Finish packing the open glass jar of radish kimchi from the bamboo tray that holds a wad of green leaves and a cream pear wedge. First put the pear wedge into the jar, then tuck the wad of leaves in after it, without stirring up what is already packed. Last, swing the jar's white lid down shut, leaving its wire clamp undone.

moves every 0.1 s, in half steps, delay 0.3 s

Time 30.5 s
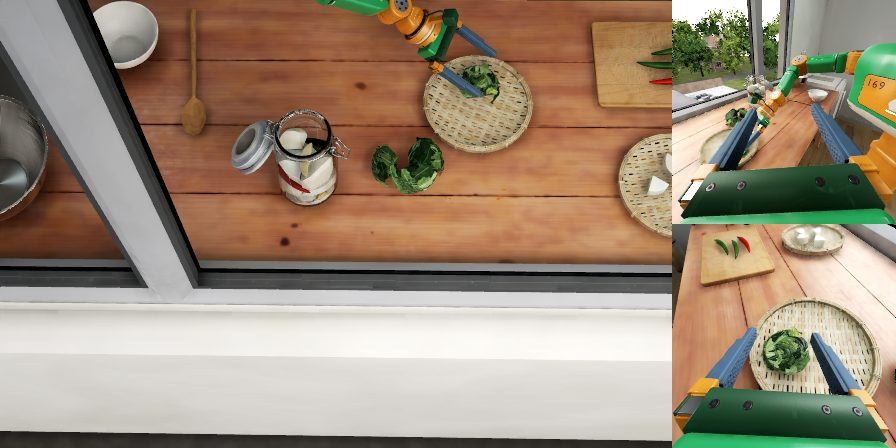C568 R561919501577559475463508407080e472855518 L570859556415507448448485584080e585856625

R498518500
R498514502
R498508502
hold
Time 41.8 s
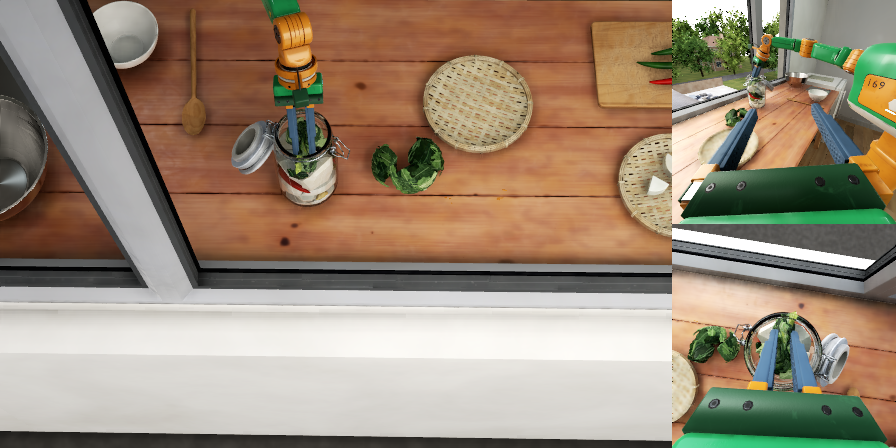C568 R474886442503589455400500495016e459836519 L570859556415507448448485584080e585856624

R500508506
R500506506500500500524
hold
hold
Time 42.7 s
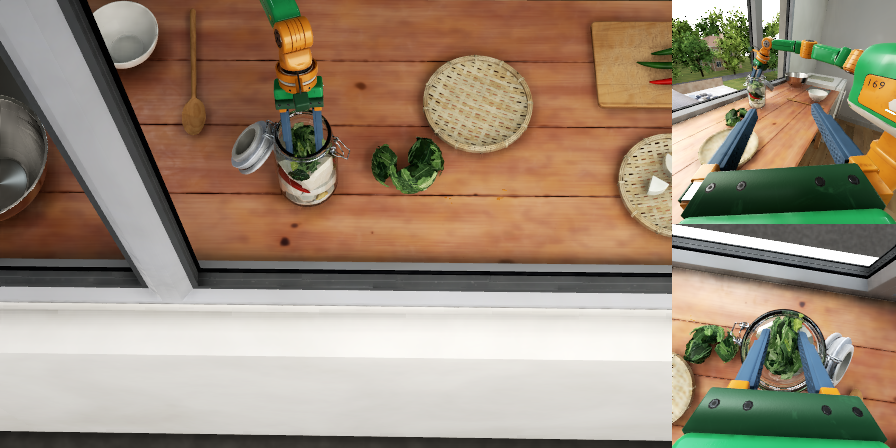C568 R474889442503589455400500495040e458838519 L570859556415507448448485584080e585856624

R499460512
R499442514
R499428516500502500503
R499426516496506496500
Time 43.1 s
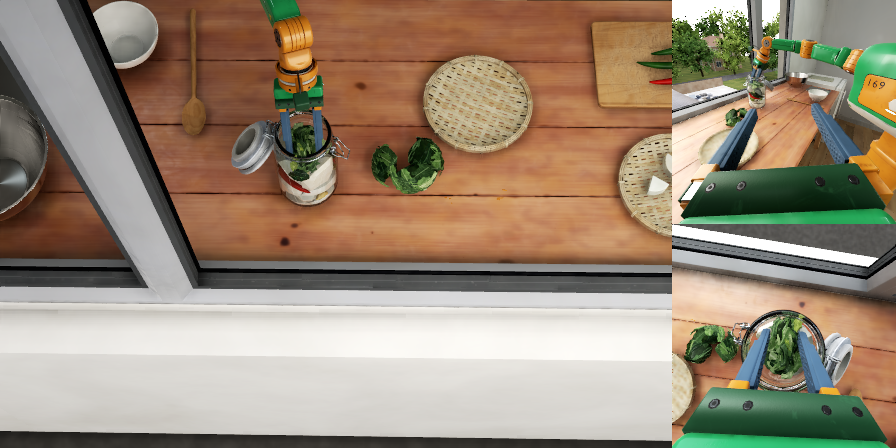C568 R474887442503589455400500495040e458837519 L570859555415507448448485584080e585856624

R499430514493512489505e489468509
R495440514489522479500
R493450518486530471508
R486468527481540463500
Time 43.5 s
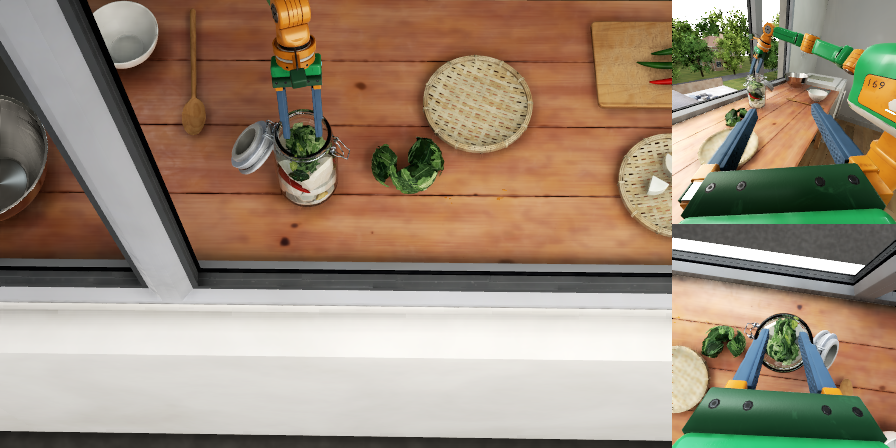C568 R474873445503589454400502497043e458831521 L570859556415507448448485584080e585856624

R479486537479546456509
R473510546477552450500
R466530552476558444508
R464550554476562442500
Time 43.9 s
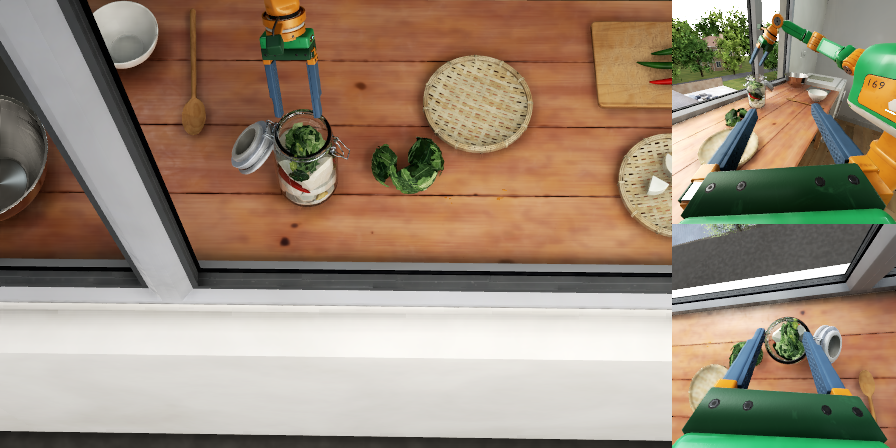C568 R473863447509583445403520514056e444832525 L570859556415507448448485584080e585856624

R462564552476564442507e463610568
R463572548476564442500e481602571
R465572540478564442500
R470568530480560446500e501550546
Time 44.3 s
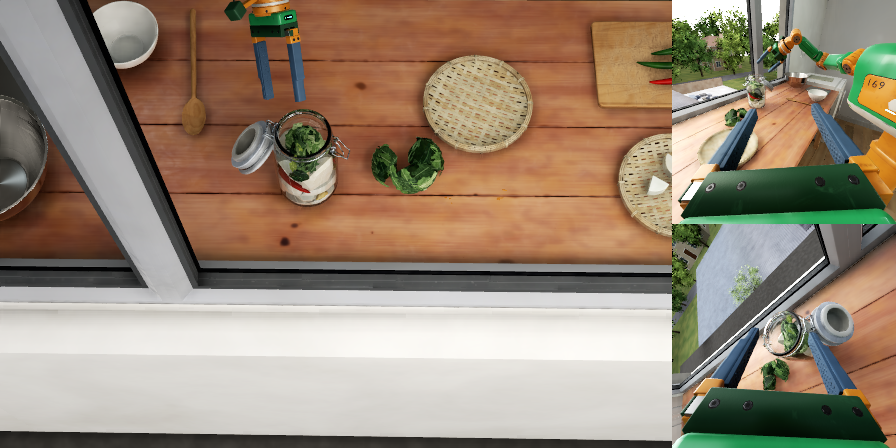C568 R467866457511565425430559541073e428854536 L569859556415507448448485584080e585856624

R475562520481554453500e504526524
R483544513486542465500e506512504
R485528507492530475500e495478482
R488524503493524480500e481416453
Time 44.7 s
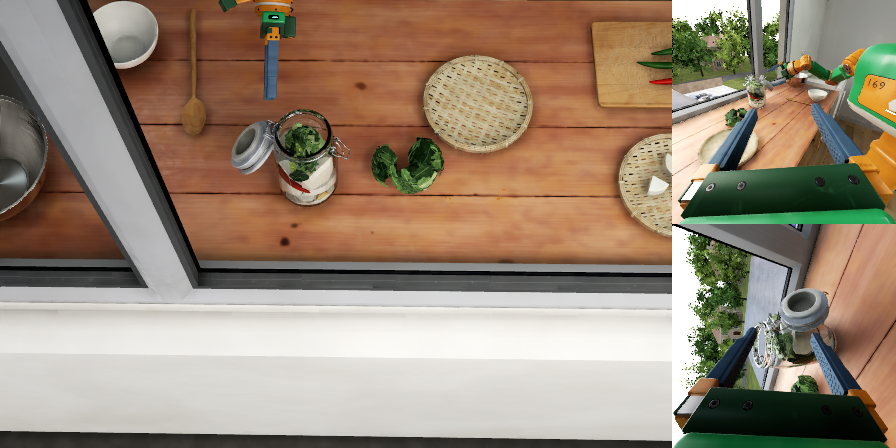C568 R458883466493545411491589545080e426872551 L569859556415507448448485584080e585856624

R492524501493524481500e493396433
R494524502493524480500e519414431
R494522500493524480500e530438440
R496516500495520484500e533462454
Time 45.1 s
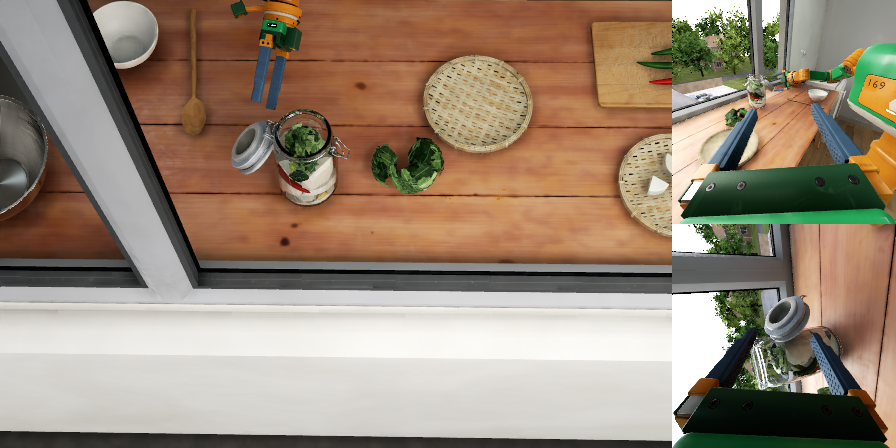C568 R455890468479539410518592536080e424866547 L570859556415507448448485584080e585856624

R498510500497514488500e524478472
R498504502497510492500
R498502504498506496500
hold
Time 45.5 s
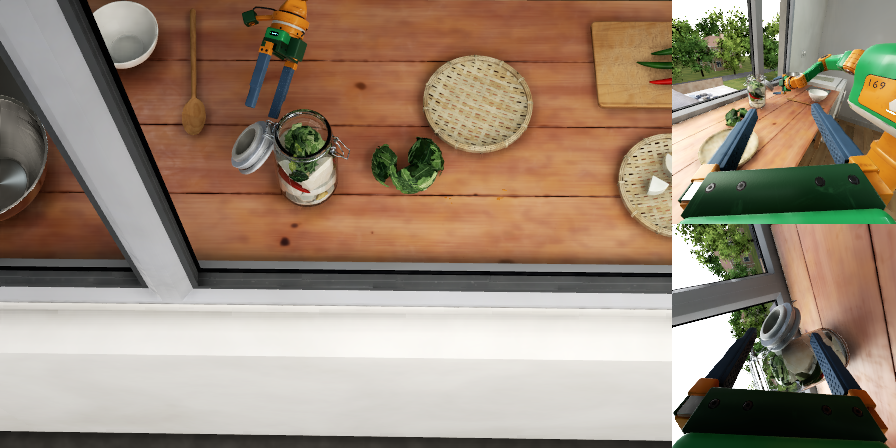C568 R454895467470536412536590524080e429852535 L570859556415507448447485584080e585856624

hold
hold
hold
R498498502
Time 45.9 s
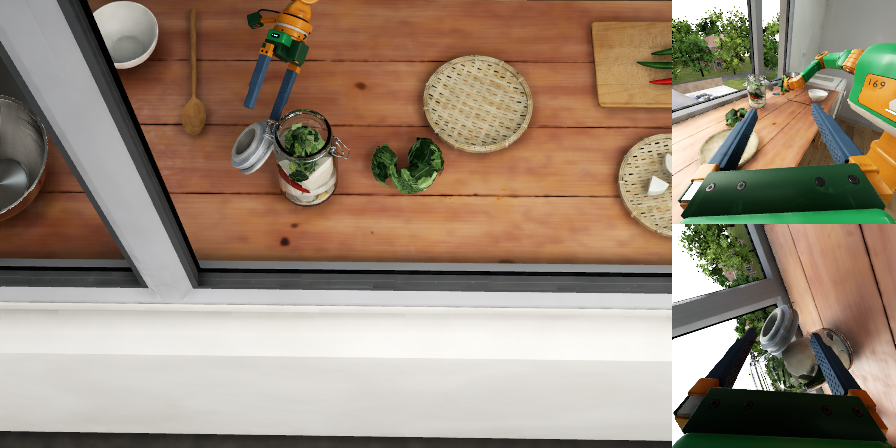C568 R454896467466535413542589520080e431850532 L570859556415507448448485584080e585856624

hold
hold
R500500502
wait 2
R493504487500502498500
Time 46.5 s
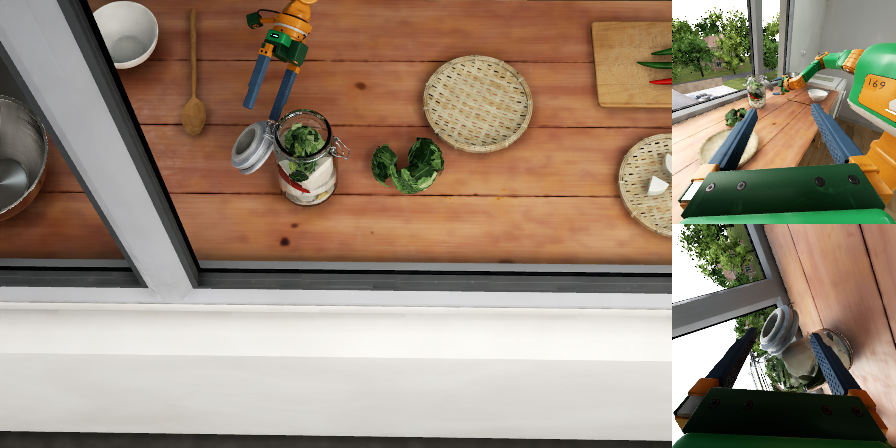C568 R454896467466536413542589520080e431850533 L570859556415507448448485584080e585856624

R488510473500504498500
R486512465500504500500
R487514461500504500500
R484510463502502502500e519496487
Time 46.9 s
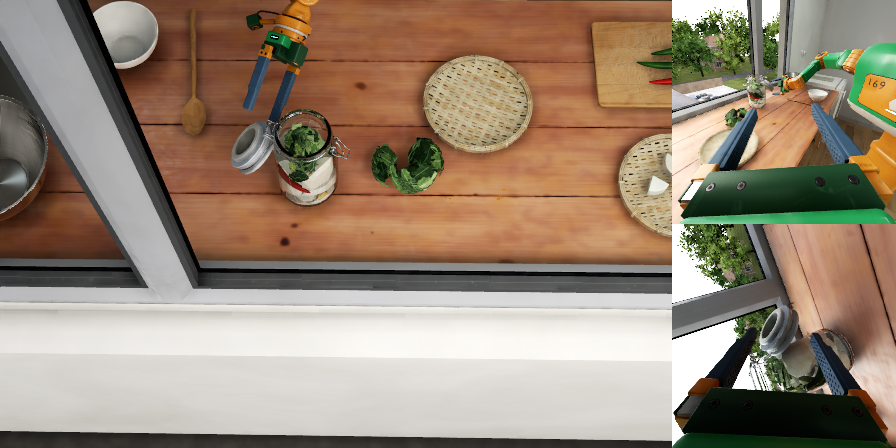C568 R453896466466536413542589520080e432850532 L570859556415507448448485584080e585856624

R480502471504500506500e508502497
R477488484507496515500
R474478498509490521500
R474472504510486527500e470508526
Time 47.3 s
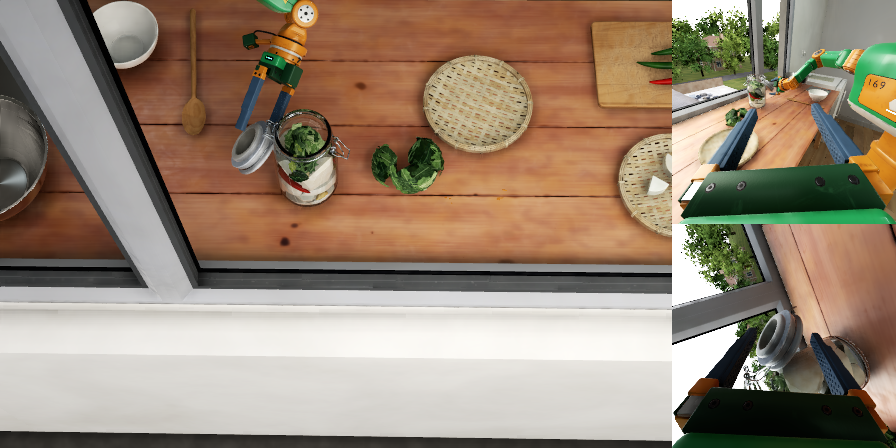C568 R450899456463536414542589519080e436848529 L570859555415507448447485584080e585856624

R474470504512484533500e474502522
R476468504513480539500e476494522 Le500498496
R480464507515478541500
R483462507515476543500
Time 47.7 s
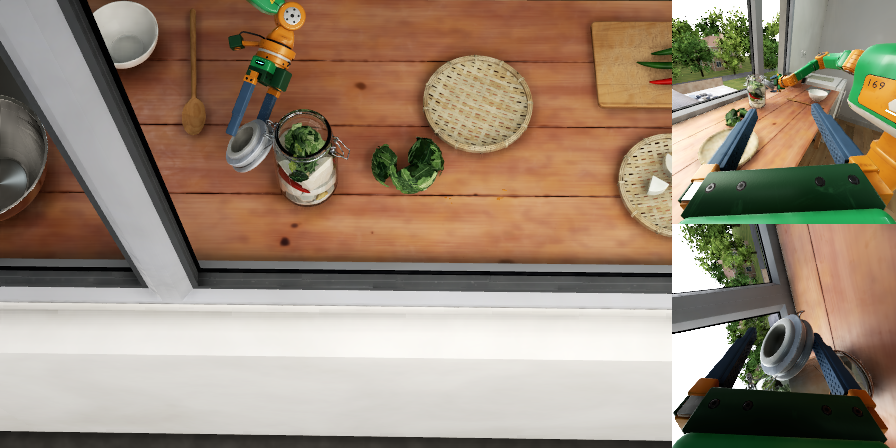C568 R444896454463537415527592528080e431850533 L569859556415507448448485584080e585856624

R490460505515472541500
R494460506517472541500
R498458506519470541500
R502460504521470540500
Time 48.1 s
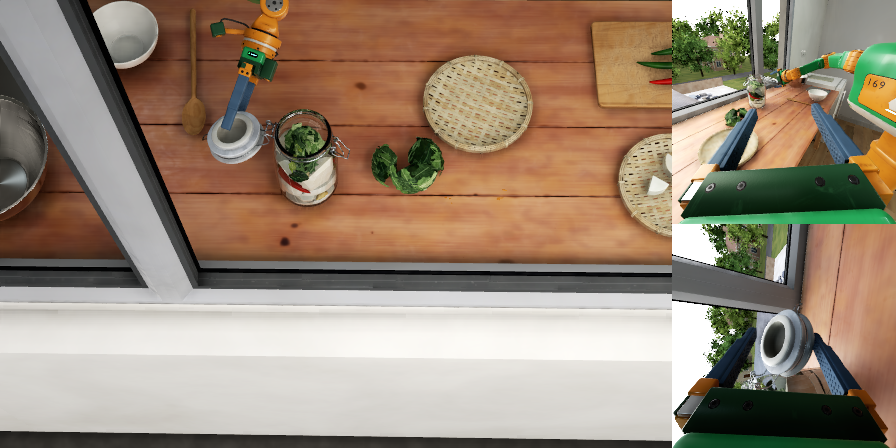C568 R440889455466537414493591542080e425849540 L570859556415507448448485584080e585856624

R506460504523472540500
R512460505525472540500
R516460505525472540497
R520458505525472540500
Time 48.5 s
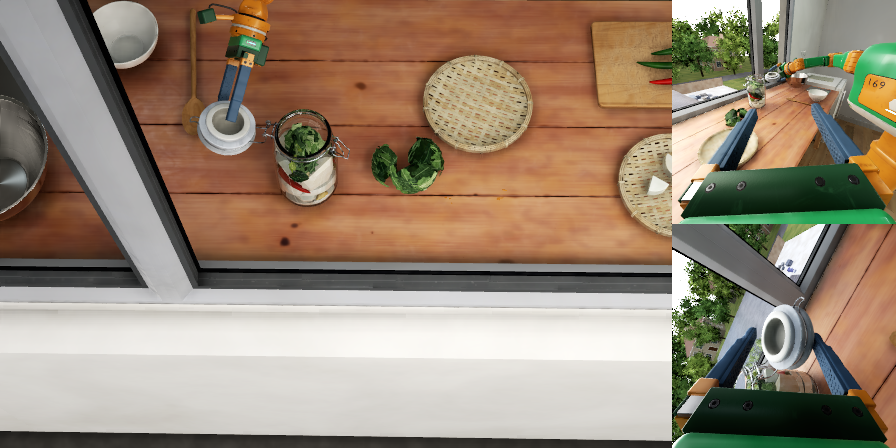C568 R439881456473542414458575550080e421848545 L569859556415507448448485584080e585856624

R524458504523472538500
R528460504519470539497
R532460506515468541500
R538464505513468541497
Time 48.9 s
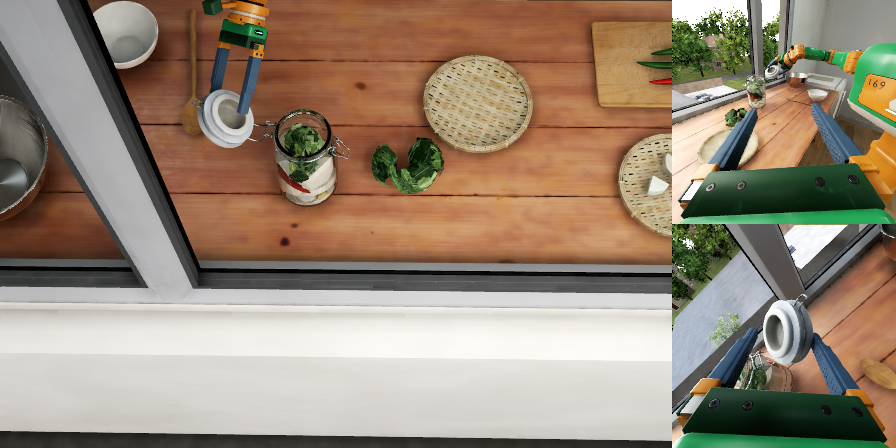C568 R442872457476553419429548552077e422845543 L569859556415507448448485584080e585856624

R544470501509468541500
R548480499509466541497
R548488497509466541500
R545498493507466541500
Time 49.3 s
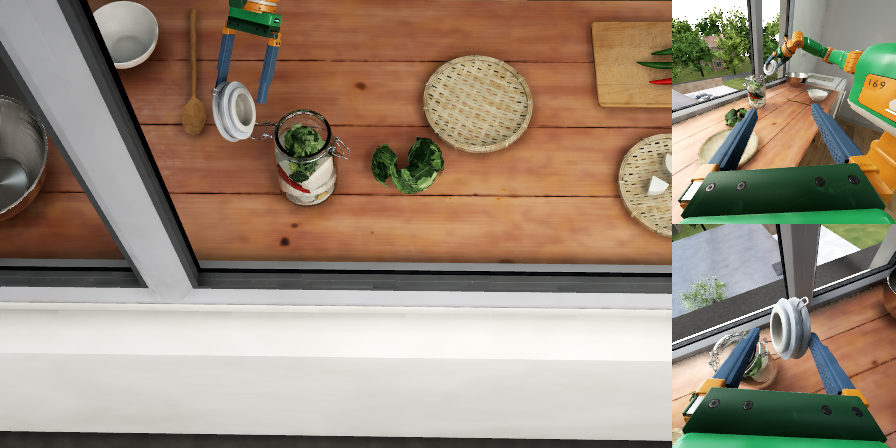C568 R449864457478558422409516537071e426844538 L569859556415507448448485584080e585856624

R541508489509466541500
R535514488509468539500
R529516490508472537505
R522512494506478532500
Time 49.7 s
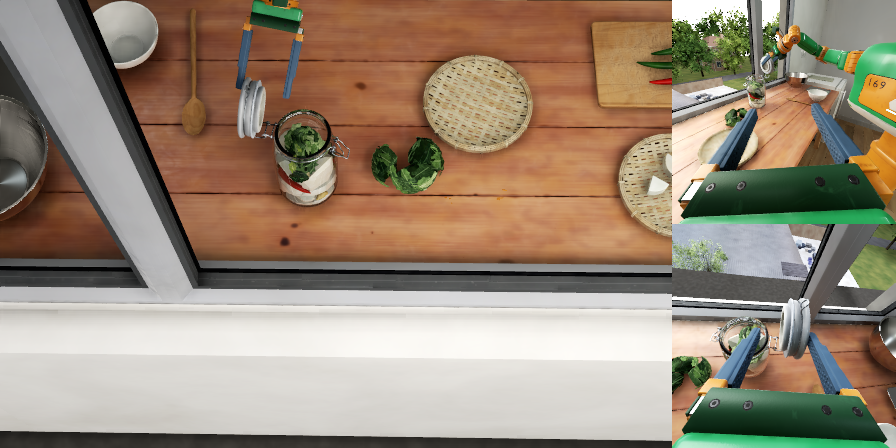C568 R459861456479557421402484514068e432844531 L570859556415507448447485584080e585856624

R518508495506482526504
R512506497505488518500
R508504499503492512500
R504502500501494508500
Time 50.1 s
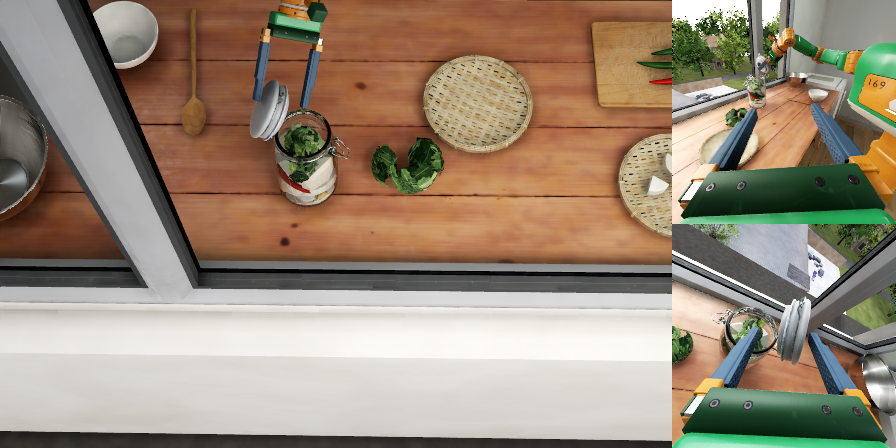C568 R466864453479557421410456492073e437844528 L570859555415507448448485584080e585856624

R502502502500496504500
R500500502500498502500
hold
hold
